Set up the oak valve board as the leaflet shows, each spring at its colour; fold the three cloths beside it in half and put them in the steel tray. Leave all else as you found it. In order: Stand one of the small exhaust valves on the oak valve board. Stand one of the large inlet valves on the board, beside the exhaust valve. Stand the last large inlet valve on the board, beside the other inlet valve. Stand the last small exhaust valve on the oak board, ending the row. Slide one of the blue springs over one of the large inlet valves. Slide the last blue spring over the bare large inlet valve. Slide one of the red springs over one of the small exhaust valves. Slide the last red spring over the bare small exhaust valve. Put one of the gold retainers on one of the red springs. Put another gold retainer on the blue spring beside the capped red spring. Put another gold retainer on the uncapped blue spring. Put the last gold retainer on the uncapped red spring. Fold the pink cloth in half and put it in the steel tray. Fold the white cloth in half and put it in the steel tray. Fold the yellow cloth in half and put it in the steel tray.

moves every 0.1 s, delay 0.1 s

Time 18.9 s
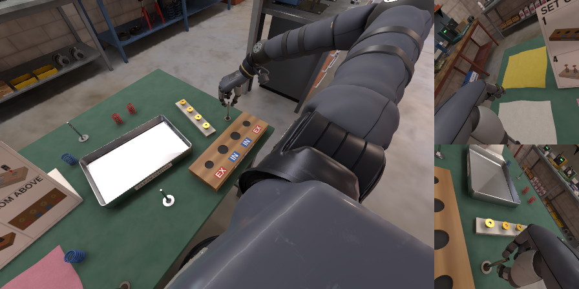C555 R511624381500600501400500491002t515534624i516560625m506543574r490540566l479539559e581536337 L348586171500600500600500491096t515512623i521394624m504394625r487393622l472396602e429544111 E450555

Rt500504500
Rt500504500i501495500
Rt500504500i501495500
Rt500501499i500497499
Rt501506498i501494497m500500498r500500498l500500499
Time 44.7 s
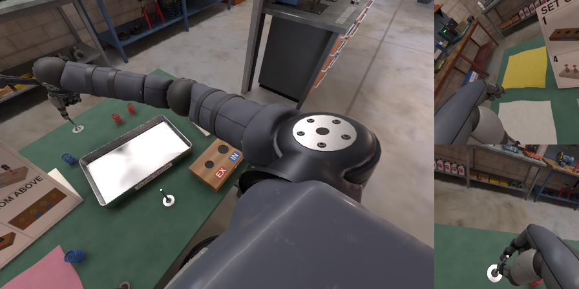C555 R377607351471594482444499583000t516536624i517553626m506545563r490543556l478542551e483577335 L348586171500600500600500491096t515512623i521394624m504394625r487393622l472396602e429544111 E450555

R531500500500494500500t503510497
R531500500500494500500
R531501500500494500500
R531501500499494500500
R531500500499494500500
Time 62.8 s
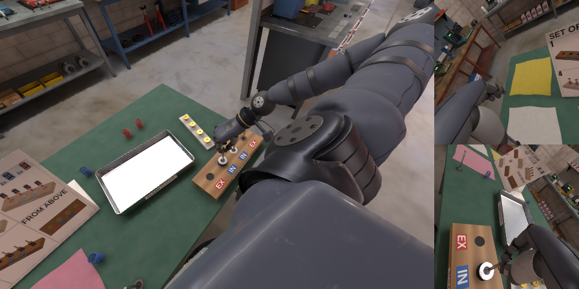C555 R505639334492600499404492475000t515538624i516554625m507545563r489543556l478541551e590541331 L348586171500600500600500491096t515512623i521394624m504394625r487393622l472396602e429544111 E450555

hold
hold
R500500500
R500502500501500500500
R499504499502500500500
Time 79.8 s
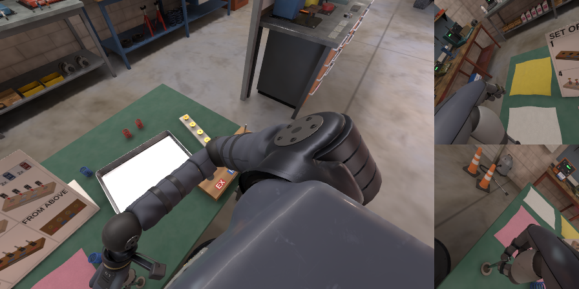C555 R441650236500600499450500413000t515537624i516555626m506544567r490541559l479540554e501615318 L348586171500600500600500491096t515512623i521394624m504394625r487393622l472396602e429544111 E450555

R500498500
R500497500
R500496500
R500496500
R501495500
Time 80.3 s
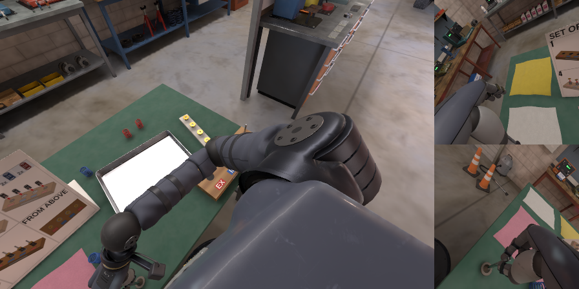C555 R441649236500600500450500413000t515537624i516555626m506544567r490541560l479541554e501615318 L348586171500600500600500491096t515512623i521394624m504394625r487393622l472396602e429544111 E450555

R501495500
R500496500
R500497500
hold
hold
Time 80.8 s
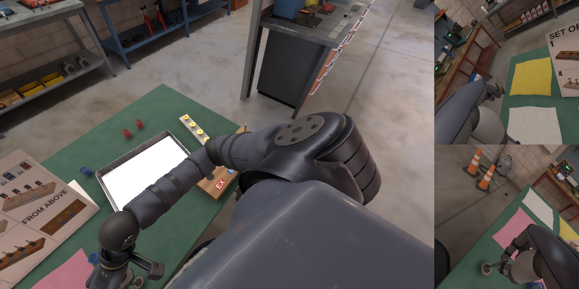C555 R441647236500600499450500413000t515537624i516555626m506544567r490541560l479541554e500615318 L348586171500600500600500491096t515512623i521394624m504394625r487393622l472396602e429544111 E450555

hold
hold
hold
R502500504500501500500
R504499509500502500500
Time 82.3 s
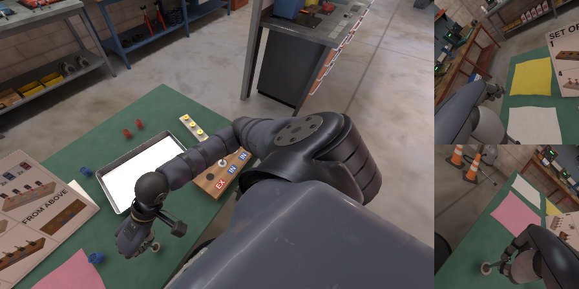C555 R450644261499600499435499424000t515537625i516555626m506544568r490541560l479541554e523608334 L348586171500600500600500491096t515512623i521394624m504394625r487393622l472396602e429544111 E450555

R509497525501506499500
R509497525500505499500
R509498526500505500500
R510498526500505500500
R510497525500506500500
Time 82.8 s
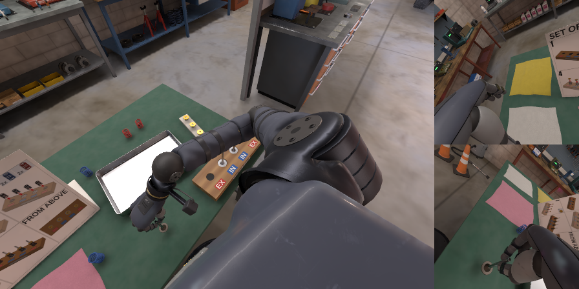C555 R455643275500600500427500432000t515537625i516555626m506544568r490541560l479541554e536602340 L348586171500600500600500491096t515512623i521394624m504394625r487393622l472396602e429544111 E450555

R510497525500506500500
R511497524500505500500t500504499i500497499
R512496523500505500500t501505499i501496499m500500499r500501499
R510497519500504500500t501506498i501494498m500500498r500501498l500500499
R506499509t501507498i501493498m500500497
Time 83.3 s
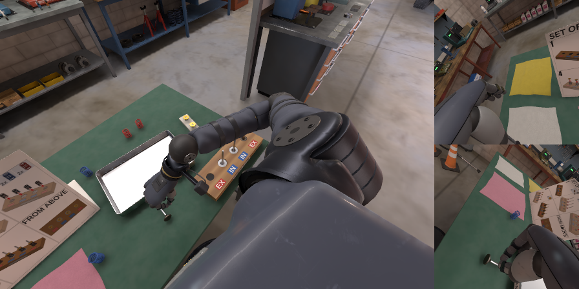C555 R461641288500600500421500439000t515540624i517552625m506544567r490542560l479541554e548593343 L348586171500600500600500491096t515512623i521394624m504394625r487393622l472396602e429544111 E450555

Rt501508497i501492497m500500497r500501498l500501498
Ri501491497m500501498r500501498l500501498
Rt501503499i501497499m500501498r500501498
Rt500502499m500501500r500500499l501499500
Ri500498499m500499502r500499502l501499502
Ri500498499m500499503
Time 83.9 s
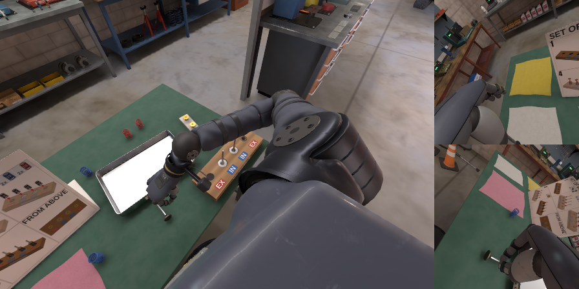C555 R462641288500600500421500439000t515539624i517551625m506545564r490543557l478541552e549593344 L348586171500600500600500491096t515512623i521394624m504394625r487393622l472396602e429544111 E450555

Rm500499503r500499502l500499502
Rr500500501
Rr500500501
R498502501501499501500t501500500i501500500m500500502r500500502l501500501
R495505501503498503500t500494500i499507501m500500504r500499503l501499502
R490509502505497504500t500489501i498513501m500500506r500499505l501498503
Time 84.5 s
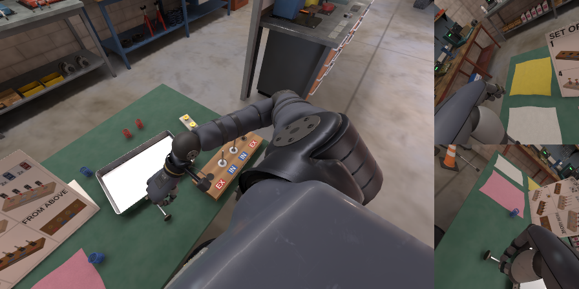C555 R461641289498600501421499439000t515539624i517552625m506544568r490541561l479540555e548594343 L348586171500600500600500491096t515512623i521394624m504394625r487393622l472396602e429544111 E450555

R487512503507497506500t500489500i498513500m500500505r500499505l500498503
R484514503508496507500m500500502r500499503l500500502
R482516503509495508500m500500501r500500502
R481518503510494509500t500499500l500501501
R482519504510494509500l500500501
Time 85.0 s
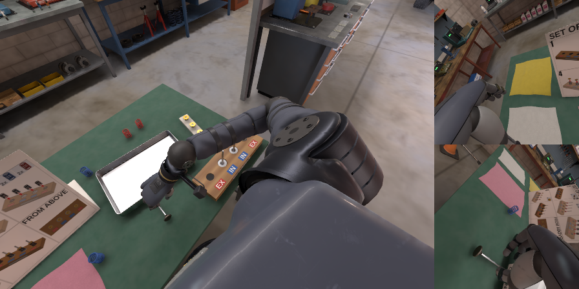C555 R452649291486598515426499433012t515528624i515565625m506544574r490540566l479539558e544600340 L348586171500600500600500491096t515512623i521394624m504394625r487393622l472396602e429544111 E450555

R484519505508496507500l500500501
R486521504505498505500
R489521503
R493520503501499501500
R496515502
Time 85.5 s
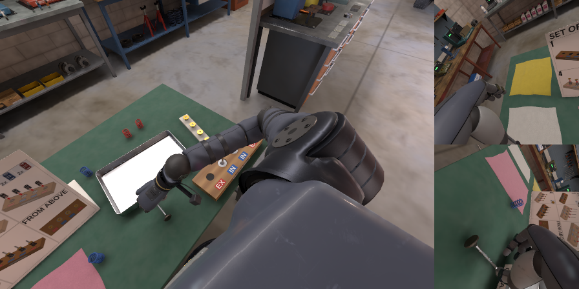C555 R444660293476594524430500428012t515527624i515566625m506544574r490540566l479539559e540605337 L348586171500600500600500491096t515512623i521394624m504394625r487393622l472396602e429544111 E450555

R498510501
R499505501
R499502501
hold
hold
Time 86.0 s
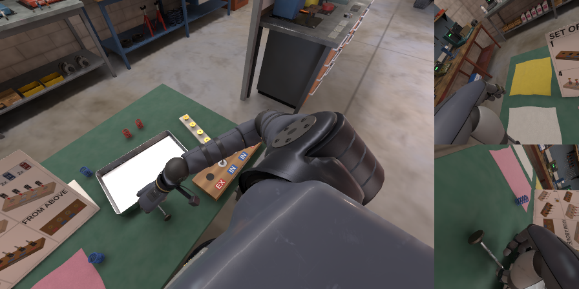C555 R443664294475594524431500428012t515527624i515566625m506544574r490540566l479539559e540606337 L348586171500600500600500491096t515512623i521394624m504394625r487393622l472396602e429544111 E450555

Rt500501500i500499500
Rt500503500i500497500r500500499
R501501500500501500500t500500501i499500500
R501502500t500502500i500498500
R500503500500501500500t500501500i500501500
R500503500t500501500i500499500
R501503500500501500500i500501500r500500501
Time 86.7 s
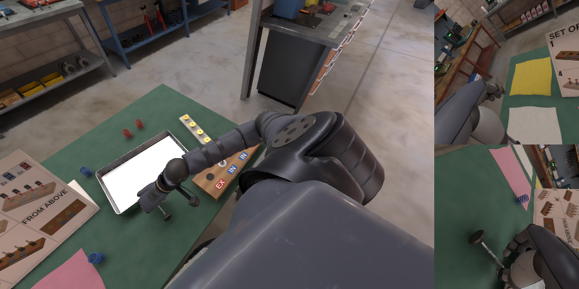C555 R443665294476594524430500429009t515530624i515564625m506544574r490540566l479539559e540606336 L348586171500600500600500491096t515512623i521394624m504394625r487393622l472396602e429544111 E450555

R501504500500502500500i499500500
R500504500i499500500
R500504500500501500500i500499500
R500504500i500499500
R500503500
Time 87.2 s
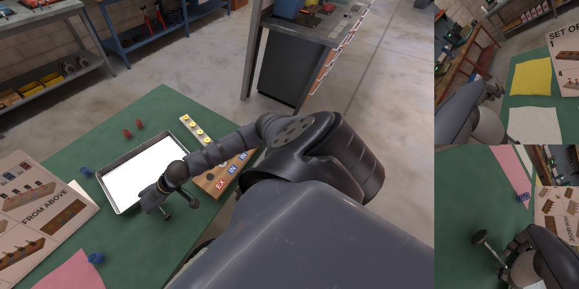C555 R443667294476594525428500431009t515530625i515564625m506544574r490540566l479539559e540608335 L348586171500600500600500491096t515512623i521394624m504394625r487393622l472396602e429544111 E450555

R501503501
R501504501
R500500500
Ri500501500
hold
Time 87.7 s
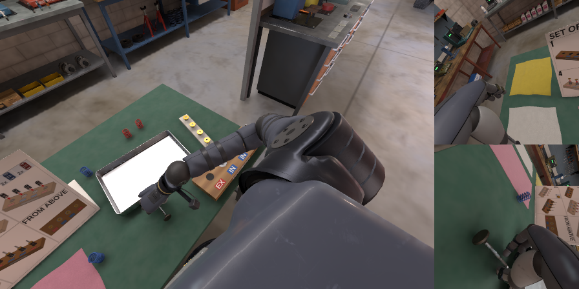C555 R443667294476594525428500431009t515530625i515564625m506544574r490540566l479539559e540608335 L348586171500600500600500491096t515512623i521394624m504394625r487393622l472396602e429544111 E450555

hold
hold
hold
Rt501501500i500499500
R500500501t500506500i500495500
hold
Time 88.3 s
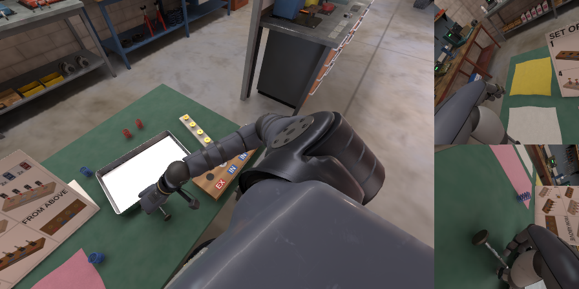C555 R443667294476594525428500431009t515530625i515564625m506544574r490540566l479539559e540608335 L348586171500600500600500491096t515512623i521394624m504394625r487393622l472396602e429544111 E450555

Rt500506500i500495500
Rt501506500i501494500
Rt501506500
Rt501506500i501494500
Rt500505499i501493499
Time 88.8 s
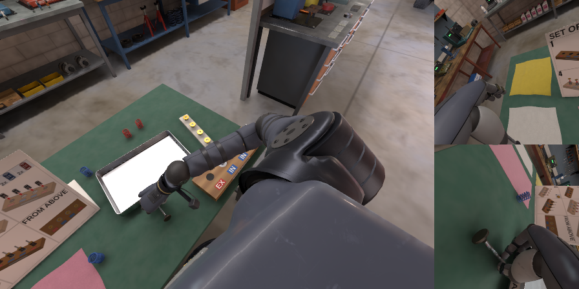C555 R443667294476594525428500431000t515539625i516557626m506544574r490540566l479539559e540608335 L348586171500600500600500491096t515512623i521394624m504394625r487393622l472396602e429544111 E450555

R501501500t500505498i501495498r500500499
Rt500509497i501492497m500500498r500500498l500501499
Rt501512496i502489496m500500497r500500497l501500497
Rm500500497r500500497l501501497
Ri502488496m500500497r500500497
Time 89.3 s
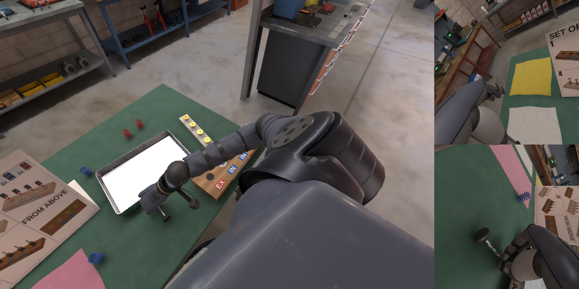C555 R443667294476594525428500431000t515540624i516556626m506544572r490540564l479539557e541608335 L348586171500600500600500491096t515512623i521394624m504394625r487393622l472396602e429544111 E450555

Rm500500497r500500497l501501498
Rm500500497r500500497l500500498
hold
Rm500500497r500500497l500500498
hold
Rm500500497r500501497l500501498
hold
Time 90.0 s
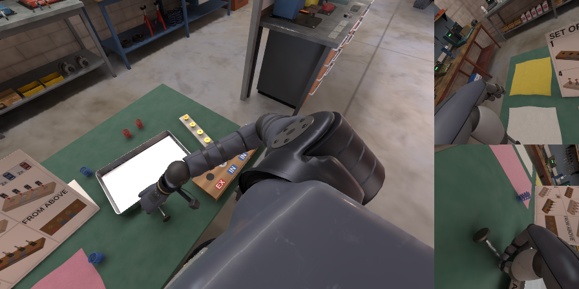C555 R443667294476594525428500431000t515540625i516556626m507544565r491541558l479540552e541608335 L348586171500600500600500491096t515512623i521394624m504394625r487393622l472396602e429544111 E450555

Rm500500497l500501498
Rt502511497m500501498r499501499
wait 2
Rt502511496r500502499l500501500
R500500501
R500499501
R500497501
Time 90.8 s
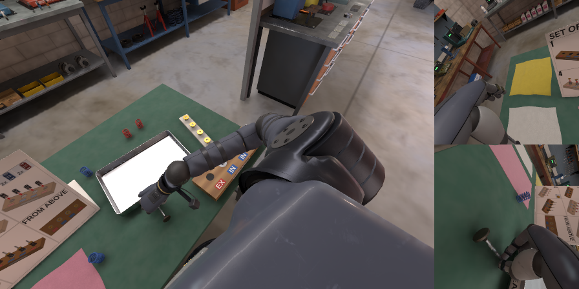C555 R443667294476594525428500431000t515541625i516556626m507545563r490543556l478542551e540607335 L348586171500600500600500491096t515512623i521394624m504394625r487393622l472396602e429544111 E450555

R500496500t502506498i502491497
R501496499t501504499i501494498m500500501r500499501l501499501
R501494499m500499502r500499502l501499502
R500494499i500495498
R500494499t501506498i501494498
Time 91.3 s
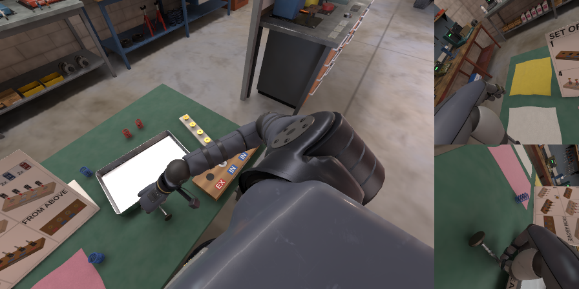C555 R443664294476594525428500431000t515543624i516553625m507544565r490542558l479541552e541607335 L348586171500600500600500491096t515512623i521394624m504394625r487393622l472396602e429544111 E450555

R501494499t501507497i501493497
R502494499t501508497i501492497m500501499r500500499l500500499
R502495499t502509497i502490497m500501498r500501498
R501495499t502509497l500501499
R501495498l500501499
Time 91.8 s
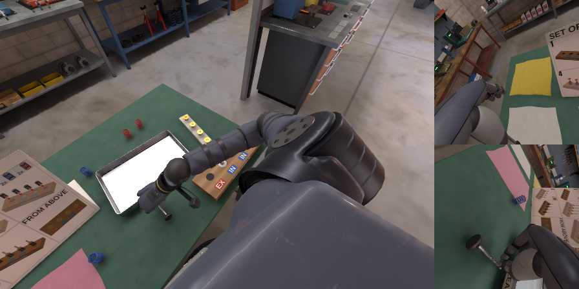C555 R444662293476594525428500431000t514543624i517553626m507545564r490543557l478541552e541606336 L348586171500600500600500491096t515512623i521394624m504394625r487393622l472396602e429544111 E450555

R502495498t501503499i500497499
R502495498m500499502r500499502l500499501
R502495498t501502499m500499503r500499503l501499502
R502495498m500499504r500499503l501499503
R503495498l501499502
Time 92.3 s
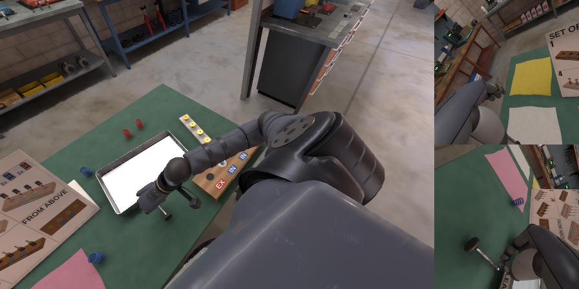C555 R445659292476594525428500431000t515542624i517554626m507544565r490542558l478541553e542606336 L348586171500600500600500491096t515512623i521394624m504394625r487393622l472396602e429544111 E450555

R503496498r500499501
R502497498
R501498498i501497499l500500501
hold
Rm500500501
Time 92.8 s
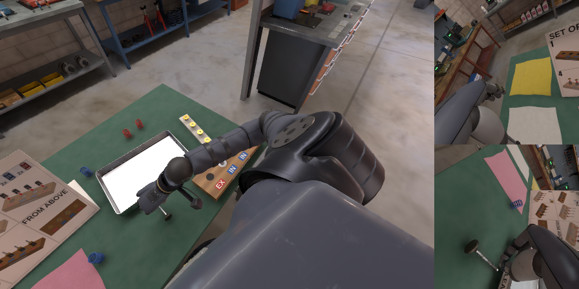C555 R446657291476594525428500431000t515542624i517553626m507544567r490541560l479540555e542605336 L348586171500600500600500491096t515512623i521394624m504394625r487393622l472396602e429544111 E450555

hold
R500500500499500499500i500498499r500500501
R501501500497500497500t500498500i499502500m500500502r500500502l500500501
R501503500495499495500t500491500i499508500m500500504r499500503l500500502
R501506501491498492500t500487500i498511500m500500506r499500504
R502507501489498489500m500499503l500500502
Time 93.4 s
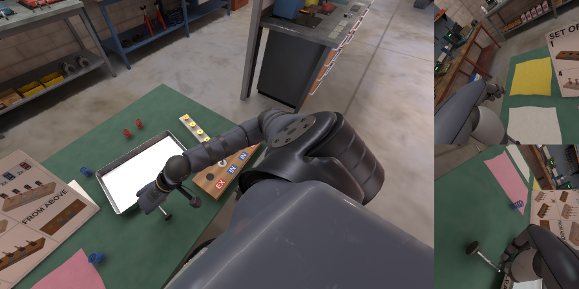C555 R446658291482596519429500430000t515537624i516558626m507544571r490541562l478540556e540604338 L348586171500600500600500491096t515512623i521394624m504394625r487393622l472396602e429544111 E450555

R502507501488498488500m500500502r500500502l500500502
R501509500489498489500r500500502
R501511500492499492500
R501512500496500496500r500499501l501499501
R501510500498500498500
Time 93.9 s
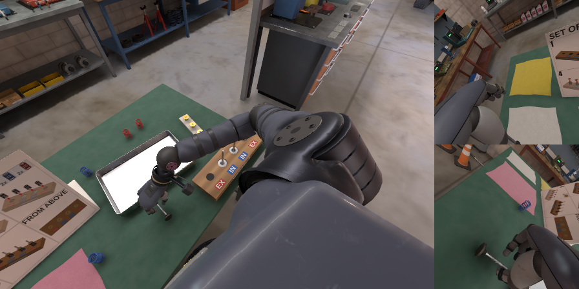C555 R448663290499600500431500428010t515529624i515565626m507544574r490541566l478540559e535602339 L348586171500600500600500491096t515512623i521394624m504394625r487393622l472396602e429544111 E450555

R501507500
hold
R500501500t500500501
hold
hold
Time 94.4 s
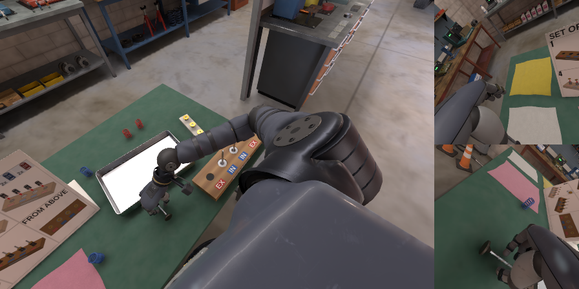C555 R448666290500600499431500428011t515529624i515565626m507544574r490540566l479539559e535603339 L348586171500600500600500491096t515512623i521394624m504394625r487393622l472396602e429544111 E450555

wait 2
R500501501
R500502501501500501500
R500503500
hold
R500502500
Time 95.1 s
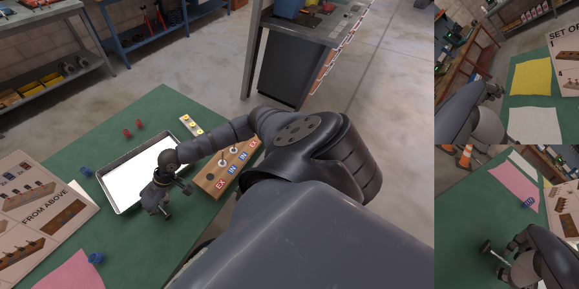C555 R448667290500600500431500428011t515529625i515565626m507544574r490540566l479539559e535603339 L348586171500600500600500491096t515512623i521394624m504394625r487393622l472396602e429544111 E450555

R500502500
hold
Rt500501500
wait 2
Rt501507499i501495500
hold
Ri501494500
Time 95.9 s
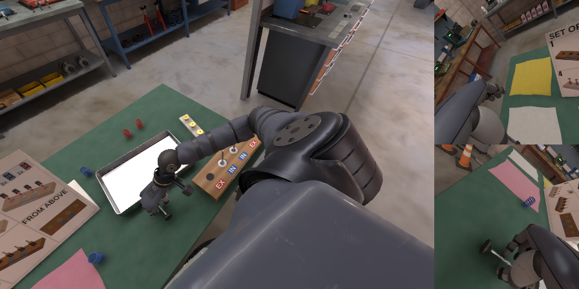C555 R448667290499600500431500428005t515533624i515563626m507544574r490540566l479539559e535604339 L348586171500600500600500491096t515512623i521394624m504394625r487393622l472396602e429544111 E450555

Rt500504500i501493499
Ri501493499
Rt499503501i500493500
Rt499503500i500495500
Rt500501500i500498500
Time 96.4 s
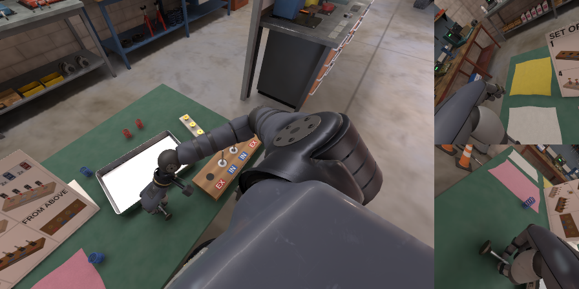C555 R448667290499600500431500428000t515537625i516557627m507544574r490540566l479539559e535604339 L348586171500600500600500491096t515512623i521394624m504394625r487393622l472396602e429544111 E450555

Rt501505498i501494497m500500499r500500499
Rt501509497i502490496m500500497r500500497l500500497
Rl501500497
Rm500500497r500500497
Rm500500497r500500497l501501498
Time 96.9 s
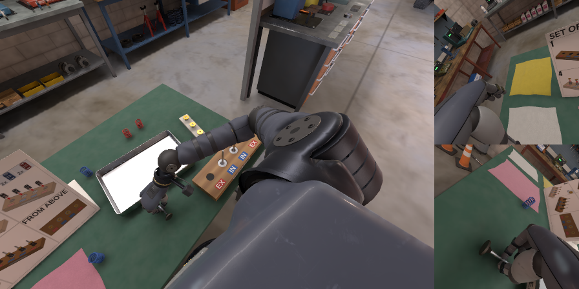C555 R448667290499600500431500428000t515538624i516556626m507544571r490540563l479539556e535604339 L348586171500600500600500491096t515512623i521394624m504394625r487393622l472396602e429544111 E450555

Rm500500497l501500498
Rm500500497r500500497l500500498
Rm500500497r500500497l500500498
hold
Rm500500497r500501497l500501498
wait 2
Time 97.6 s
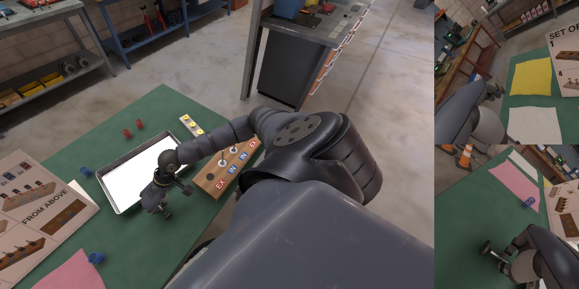C555 R448667290499600500431500428000t515538624i516556626m507544565r490541557l478541552e535604339 L348586171500600500600500491096t515512623i521394624m504394625r487393622l472396602e429544111 E450555

Rm500501498r500501499l500501499
hold
hold
Rr500501499
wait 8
R501500500
R501498500502500501500
R501496500503500503500
R500495500504499505500
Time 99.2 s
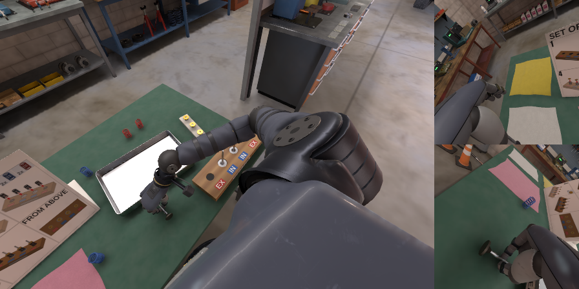C555 R448666290497600503431500428000t515538624i516555626m507545563r490542556l478541551e536603339 L348586171500600500600500491096t515512623i521394624m504394625r487393622l472396602e429544111 E450555

R500494499506500506500
R500493499507500508500
R500492499508500509500
R501493500508500509500
R501494500508500509500t502508497r499501499
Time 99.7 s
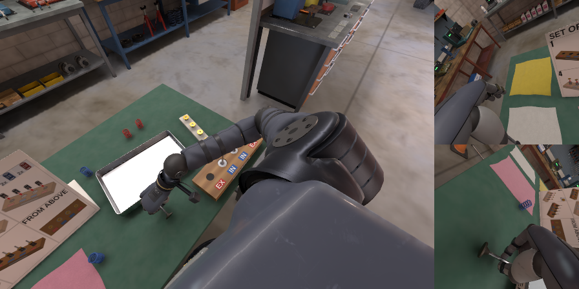C555 R448663291483597516431500428000t515538624i516555626m507545563r490542556l478541551e541604338 L348586171500600500600500491096t515512623i521394624m504394625r487393622l472396602e429544111 E450555

R500497500506500506500
hold
hold
R500497499504500504500
R500494498509500509500
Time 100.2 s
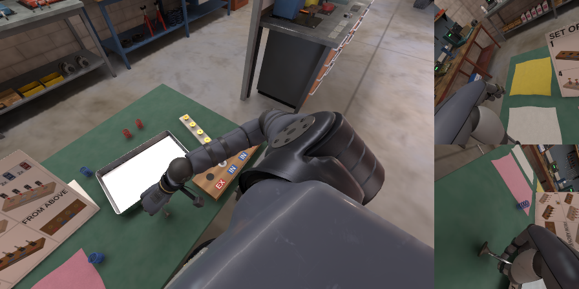C555 R447662291476594523431500428000t516538624i516555626m507545563r489543556l478542551e543605336 L348586171500600500600500491096t515512623i521394624m504394625r487393622l472396602e429544111 E450555

R501493499511500511500
R500494500511500512500
R500496500511500512500
R500497499511500511500
R501497499510500511500
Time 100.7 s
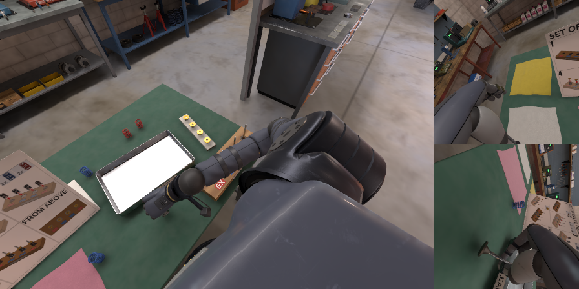C555 R447658291457580541431500428000t516538624i516555626m507545563r489543556l478542551e551610330 L348586171500600500600500491096t515512623i521394624m504394625r487393622l472396602e429544111 E450555

R501498499510500510500
R501499500509500509500
R500499500507500508500
R500500500505500505500
R500500500503500503500
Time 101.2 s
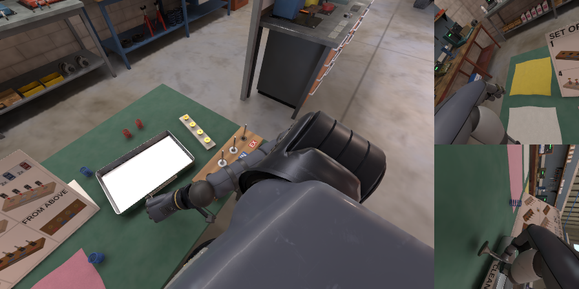C555 R446657291446566552431500428000t516538624i517555626m507545563r489543556l478542551e557614323 L348586171500600500600500491096t515512623i521394624m504394625r487393622l472396602e429544111 E450555

R501501500502500502500
hold
hold
hold
R499500501502500503500
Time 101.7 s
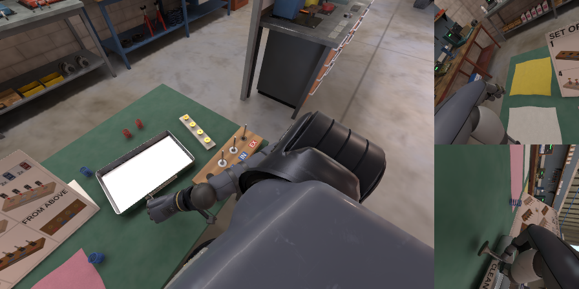C555 R446657291444564553431500428000t516538624i517555626m507545563r489543556l478542551e558614322 L348586171500600500600500491096t515512623i521394624m504394625r487393622l472396602e429544111 E450555

R498500501505500506500
R497501502509501509500
R497501503511501511500
R498501502510500510500e510507480
R498501501507499507500
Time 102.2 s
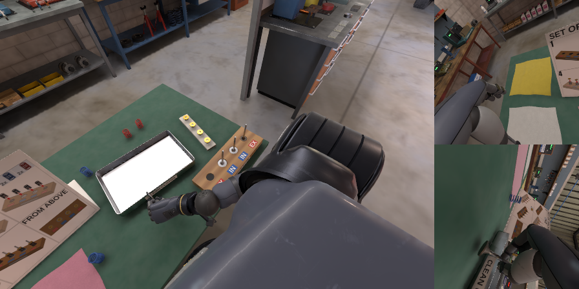C555 R445657293436546562431500428000t516538624i517555626m507545563r489543556l478542551e563618313 L348586171500600500600500491096t515512623i521394624m504394625r487393622l472396602e429544111 E450555

R499502501
R500502501
R502501499
R503500497
R504499496
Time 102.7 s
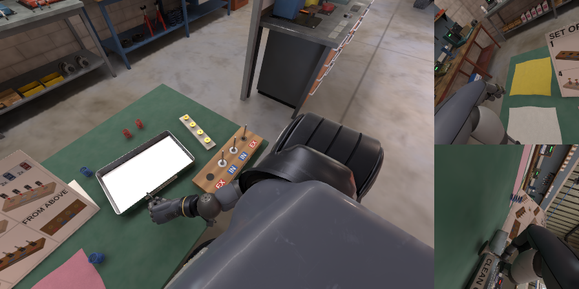C555 R445658293434542562431500428000t516538624i517555626m507545563r489543556l478542551e565619310 L348586171500600500600500491096t515512623i521394624m504394625r487393622l472396602e429544111 E450555

R504499496
R503500497
R503501497
R504501497
R504500497
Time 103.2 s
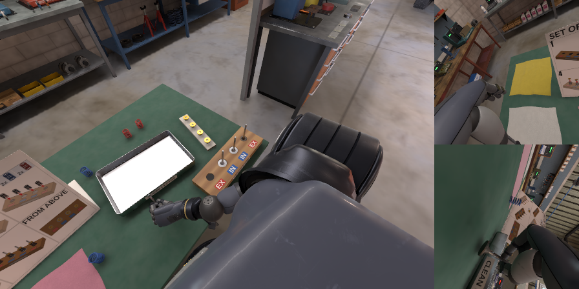C555 R447658291434542562431500428000t516538624i517555626m507545563r489543556l478542551e567619309 L348586171500600500600500491096t515512623i521394624m504394625r487393622l472396602e429544111 E450555

R504500497
R503501497
R502501498
hold
hold
